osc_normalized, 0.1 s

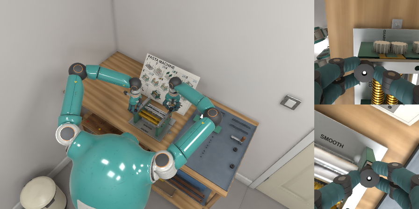R 504 -165 146, 1 0 -100, 22 -97 0, 13, tips 0 -15 145, 12 14 146, -12 17 147. L 417 43 146, 0 -1 -100, 95 -32 0, 13, tips 0 15 144, 12 -16 146, -12 -15 146. Base. Camera -371 -264 1249, 62 13 -78, 29 -96 6

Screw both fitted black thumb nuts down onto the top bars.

[0.004, 0.000, 0.003, 0.006, 0.001, -0.332, 1.00, 0.000, 0.000, 0.000, 0.000, 0.000, 0.000, 0.000, 0.000, 0.000, -0.005, -0.005, 0.000, 0.004, 0.003, -0.323, 1.00, 0.000, 0.000, 0.000, 0.000, 0.000, 0.000, 0.000, 0.000, 0.000, 0.000, 0.000, 0.000]
